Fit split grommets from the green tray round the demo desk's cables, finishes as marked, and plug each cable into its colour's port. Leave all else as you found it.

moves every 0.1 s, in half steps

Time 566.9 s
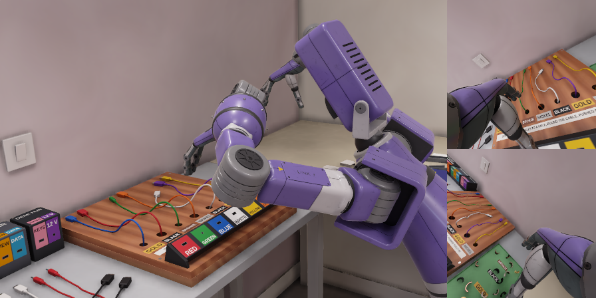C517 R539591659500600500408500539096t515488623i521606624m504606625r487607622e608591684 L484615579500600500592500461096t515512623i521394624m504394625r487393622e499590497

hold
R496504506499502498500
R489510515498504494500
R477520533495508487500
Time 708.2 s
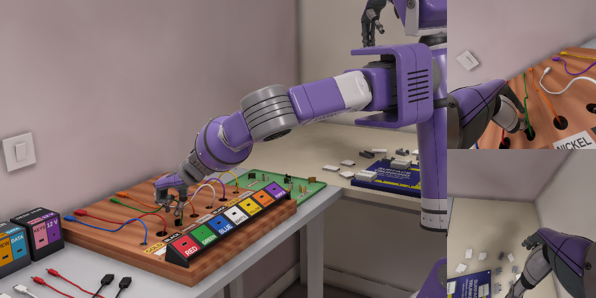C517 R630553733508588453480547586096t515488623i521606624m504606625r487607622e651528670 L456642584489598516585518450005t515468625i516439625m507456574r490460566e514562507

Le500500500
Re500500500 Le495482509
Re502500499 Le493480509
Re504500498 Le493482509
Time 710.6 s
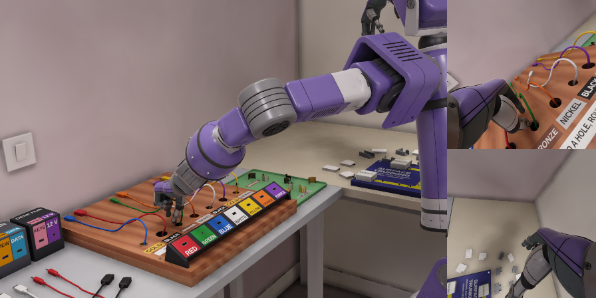C517 R630553733508588453480547586096t515488623i521606624m504606625r487607622e651528670 L455645582485597519558524423004t515467625i516439625m507456574r490460566e514560508

L500486506500474494500
L500490506501468491500t499500500
L501492508501466493500t499500500
L502496506501468493500
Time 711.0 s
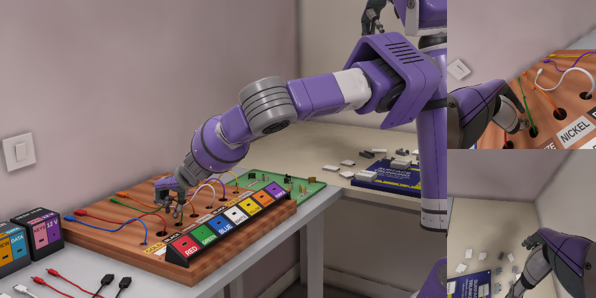C517 R630553733508588453480547586096t515488623i521606624m504606625r487607622e651528670 L456643583487598517576521439005t515467624i516439625m507456574r490460566e514559508

L502496506501472493500
L502498504502478495500
L500498504501486497500
hold
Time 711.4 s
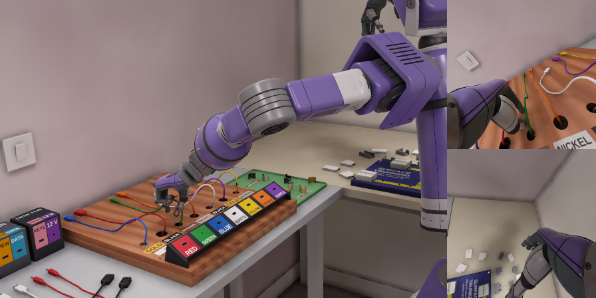C517 R630553733508588453480547586096t515488623i521606624m504606625r487607622e651528670 L456643584488598516585518450004t515467624i516439625m507456574r490460566e514560508

hold
L500500500500500500500
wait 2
L502500499500504500500
L502502499500510500500
L502504499499518503500
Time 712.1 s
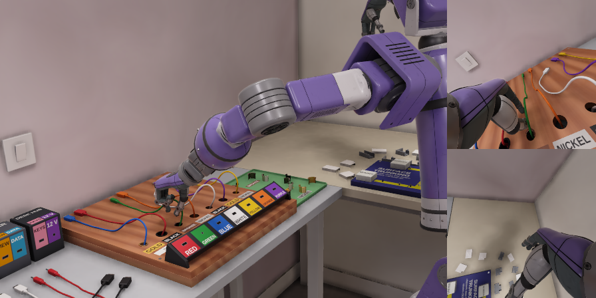C517 R630553733508588453480547586096t515488623i521606624m504606625r487607622e651528670 L456643584489598516583518448004t515467624i516439625m507456574r490460566e514560508

L504504498500526504500
L506506498500532504500
L507506497499536503500
L504504498499528503500
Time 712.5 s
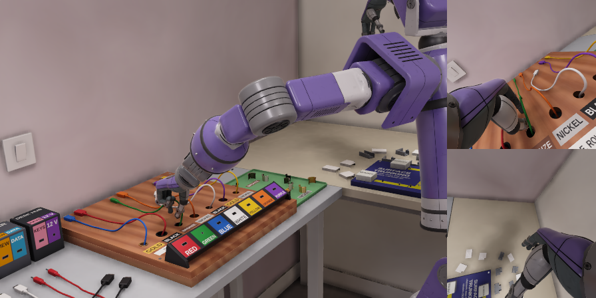C517 R630553733508588453480547586096t515488623i521606624m504606625r487607622e651528670 L458644583490598518567520428004t515467624i516439625m507456574r490460566e514558508

L501502497499518503500
Re498500501 L501502497499514503500e496486510
L499500498501512502500
L502502499501514502500
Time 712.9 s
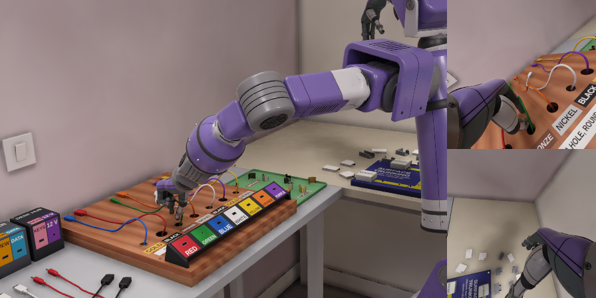C517 R630553733509588453480548586096t515488623i521606624m504606625r487607622e651528671 L458644583490598519560521423005t515467624i516439625m507456574r490460566e513556510

Re502496499 L501500502501518502500e486472529
L506506500499528503500
L506510500500534504500
L506508498502536506500
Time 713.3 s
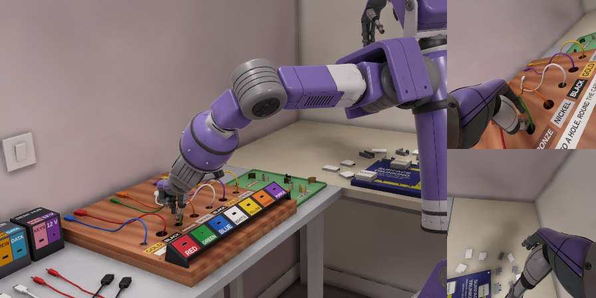C517 R630553733508588453480547586096t515488623i521606624m504606625r487607622e651528670 L458645583491597522540523411005t515467624i516439625m507456574r490460566e510552517

Re500498500 L507514497502530504500e488504524
L506516498501518502500e492510518
Re498500501 L502516499e496514506
Re500498500 L498512501e499512503
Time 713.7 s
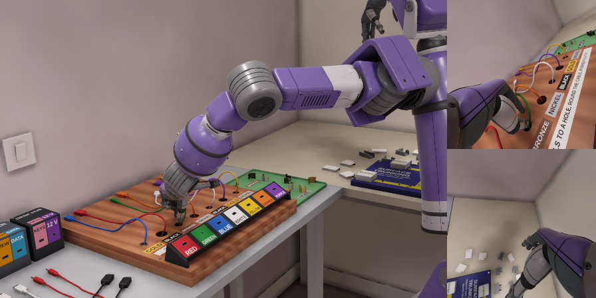C517 R630553733509588453480548586096t515488623i521606624m504606625r487607622e650529671 L459647583492597523529525408003t515465623i516439625m507456574r490460566e508554520

L497506503t500502501e499506503
L499504503e500504500
L501498502t500503502e501498497
L500488500e503490497
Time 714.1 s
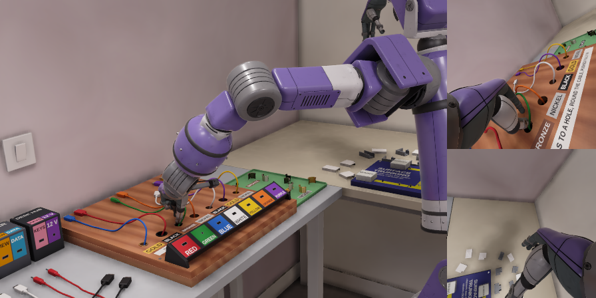C517 R630553733508588453480547586096t515488623i521606624m504606625r487607622e651528670 L459647584492597523529524408004t515467624i516439625m507456574r490460566e508553520

Re502498499 L499484498499490498500e504486490
L497486497498476496500t501500500
L496492500498466496500t500499499
L494494500498464496500t500499499
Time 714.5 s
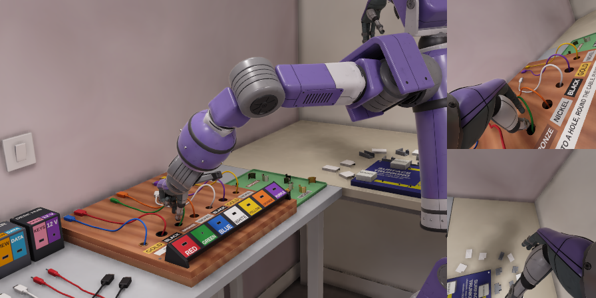C517 R630553733508588453480547586096t515488623i521606624m504606625r487607622e651528670 L458644583491597521544523413005t515468625i516439625m507456574r490460566e510551516

L496496500500468496500
L497498499500478496500
L500498500499484498500
L498498501499486498500
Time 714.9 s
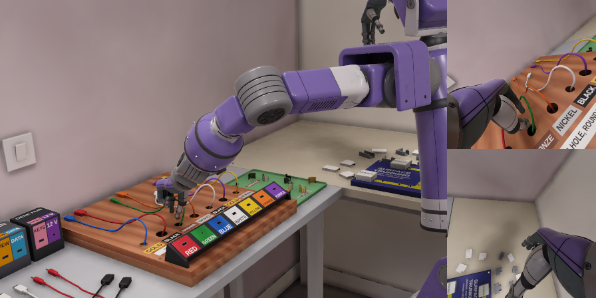C517 R630553733508588453480547586096t515488623i521606624m504606625r487607622e651528670 L458644583490598519560521422005t515467624i516439625m507456574r490460566e513555511

L499498503499488498500
L498498501500488500500
L496498502502482499500
L496496502501472497500
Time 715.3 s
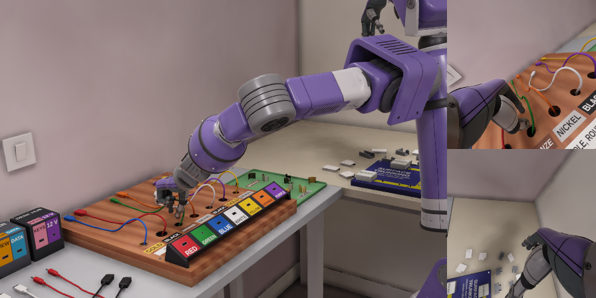C517 R630553733508588453480547586096t515488623i521606624m504606625r487607622e651528670 L457644583490598518570520431005t515467624i516439625m507456574r490460566e514558508

L494496502500466496500
L494494502502468495500
L496496502501474497500
L498498501499482498500
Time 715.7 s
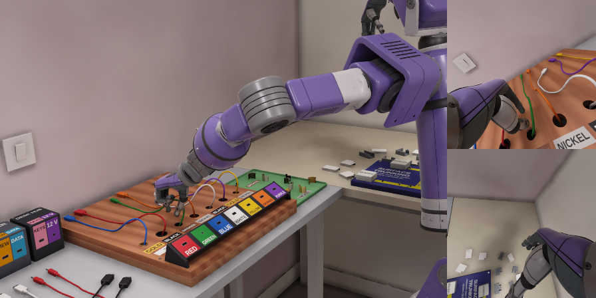C517 R630553733508588453480547586096t515488623i521606624m504606625r487607622e651528670 L456643584489598516583518447005t515467624i516439625m507456574r490460566e514559509

hold
L500500500500498500500
hold
hold
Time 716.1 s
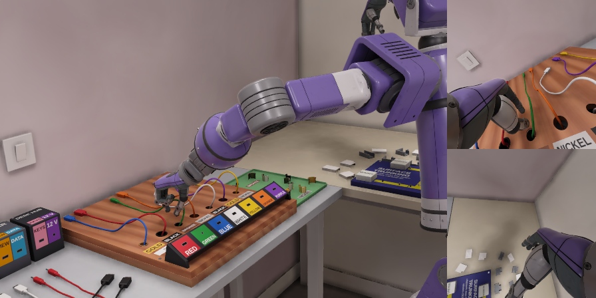C517 R630553733508588453480547586096t515488623i521606624m504606625r487607622e651528670 L456642584488598516585518450005t515467624i516439625m507456574r490460566e513559509

L498484501498500494500
L499466503494502490500
L511440515489508485500
L528426532485514480500
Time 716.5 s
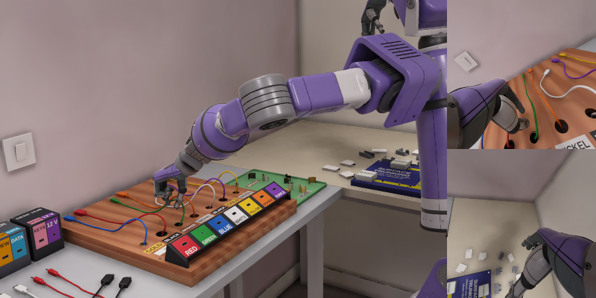C517 R630553733508588453480547586096t515488623i521606624m504606625r487607622e651528670 L458633586497599510584508447005t515467624i516439625m507456574r490460566e514556508

L560442557487520484500
L587472581492522490500
L598490590495520498500
L600498591496518502500
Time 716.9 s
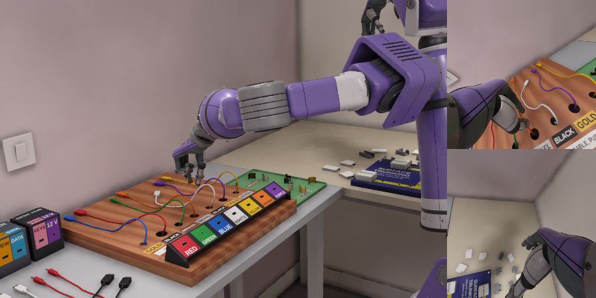C517 R630553733509588453480547586096t515488623i521606624m504606625r487607622e651528670 L474627600504600504576500436005t515467624i516439625m507456574r490460566e512561512

L601500592499518503500
L598500591499518503500
L598502591498520501500
L599502593498520501500e491572584
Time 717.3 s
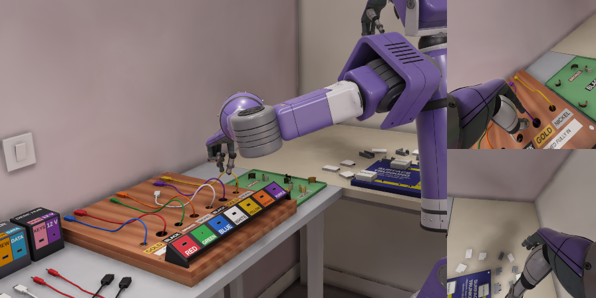C517 R630553733509588453480547586096t515488623i521606624m504606625r487607622e651528670 L495627619502600502567500426005t515467624i516439625m507456574r490460566e509577524

L600506591499518503500
L593514585500518504500
L575542566505516507500
L557566548510514509500
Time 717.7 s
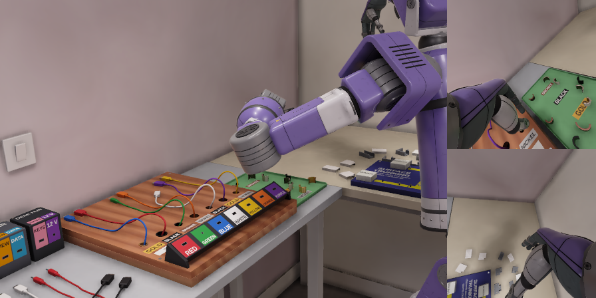C517 R630553733508588453480547586096t515488623i521606624m504606625r487607622e651528670 L515631637499600503556503417005t515467624i516439625m507456574r490460566e510591542

L534578525512510508500
L517574510512508508500
L508556503509506507500
L505536502506504504500
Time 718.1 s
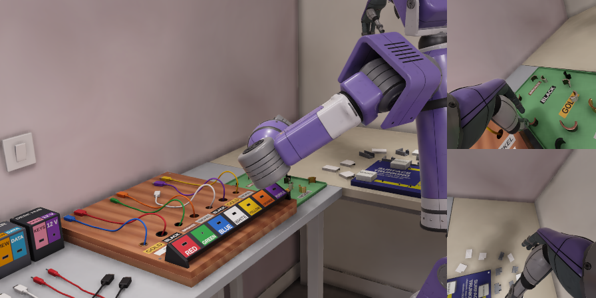C517 R630553733508588453480547586096t515488623i521606624m504606625r487607622e651528670 L520646641494599510551512415005t515467624i516439625m507456574r490460566e515599541

L503516501
hold
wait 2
L500500500
L500502500
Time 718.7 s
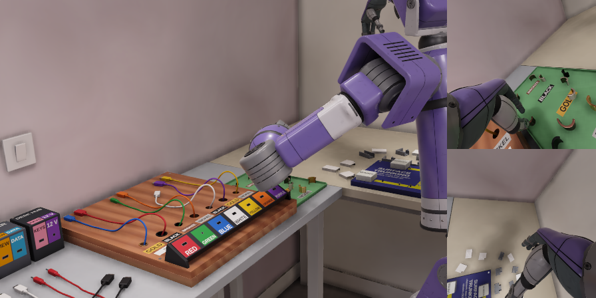C517 R630553733508588453480547586096t515488623i521606624m504606625r487607622e651528670 L520648641493599512550514414005t515467624i516439625m507456574r490460566e515600541

L500506500
L498512501e498500501
L498520501e501502502
L498524501e504506500
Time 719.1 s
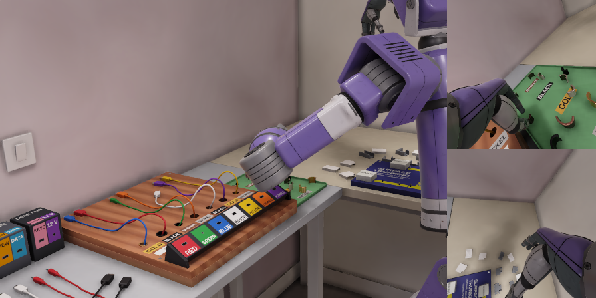C517 R630553733508588453480547586096t515488623i521606624m504606625r487607622e651528670 L520651641493599512550514414005t515467624i516439625m507456574r490460566e515601541

L500522500e506508500
L500520500e504508500
L500512500e503506501
L500506500e502502499
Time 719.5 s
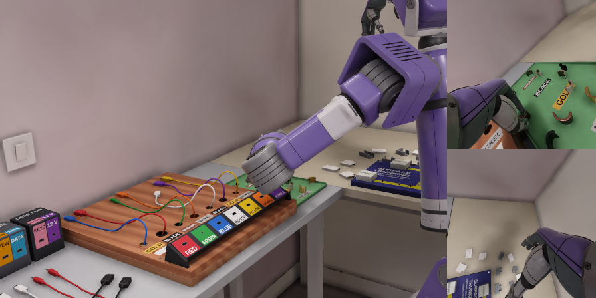C517 R630553733508588453480547586096t515488623i521606624m504606625r487607622e651528670 L520655641493599512550513414005t515467624i516439625m507456574r490460566e516602541

hold
hold
hold
L502500499t500495500i500505500
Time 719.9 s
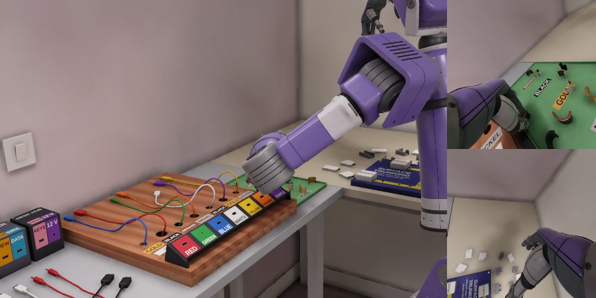C517 R630553733508588453480547586096t515488623i521606624m504606625r487607622e651528670 L520655641493599512550514414004t515467624i516439625m507456574r490460566e516602541

hold
L503500497t500495500i500505500
Lt500495500i501505500
L501500497t500496500i501505500
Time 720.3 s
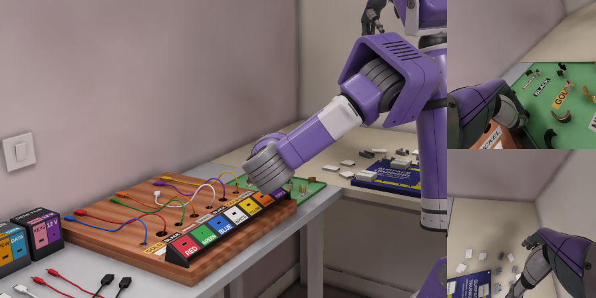C517 R630553733508588453480547586096t515488623i521606624m504606625r487607622e651528670 L520655641493599512550514414000t515461625i516445626m507456574r490460566e516602541

hold
Lt501496498i501505498r500500499
Lt501494497i501506497m500500497r500500497
Lt501492498i501506498
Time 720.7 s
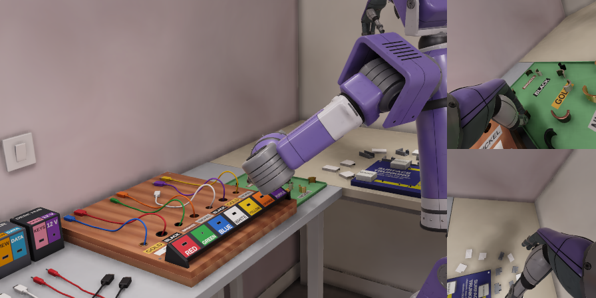C517 R630553733508588453480547586096t515488623i521606624m504606625r487607622e651528670 L520655640493599512550514414000t515461624i517447625m507456572r490460564e516602541

Lm500500497r500500497
L500496500t500494499m500500497r500499497
L500490500m500500497
L498478501
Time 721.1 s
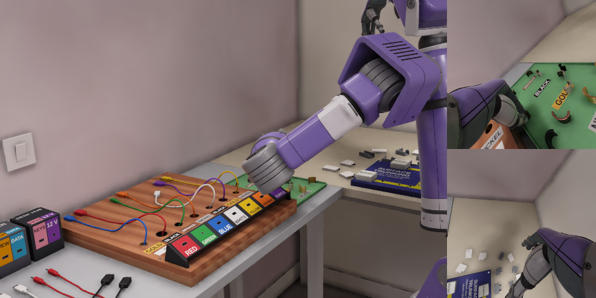C517 R630553733508588453480547586096t515488623i521606624m504606625r487607622e651528670 L520654640493599512550514414000t515460625i517447626m507456568r490459561e516602541

L498464501t501495498
L497438497497498497500
L492412490491500493500
L477400477485500491500
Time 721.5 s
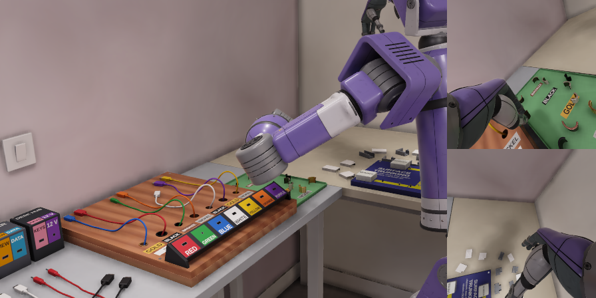C517 R630553733508588453480547586096t515488623i521606624m504606625r487607622e651528670 L519639639496600507550508414000t515460624i517447626m507456568r490459561e513597541

L462402460485500491500
L442430433e477420438
L427470411
L418490400503500503500
